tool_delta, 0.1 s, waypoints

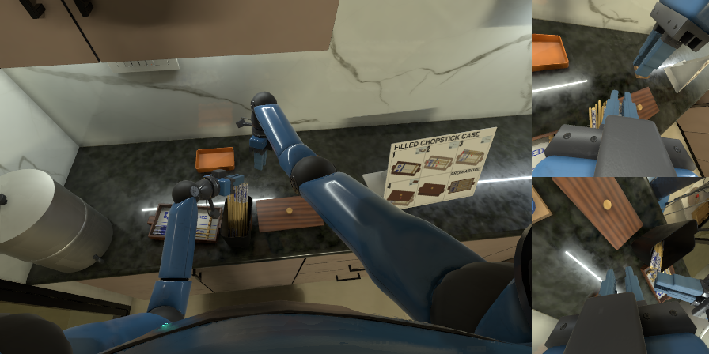R -20 717 514, -6 95 -30, -38 -30 -88, 20. L -95 724 453, 55 60 59, 84 -35 -43, 10. Base. Head -6 57. Camera 1745, 0 84 54, 100 0 0

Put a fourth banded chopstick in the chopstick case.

R501501500 L497501504500500500500 B500500500
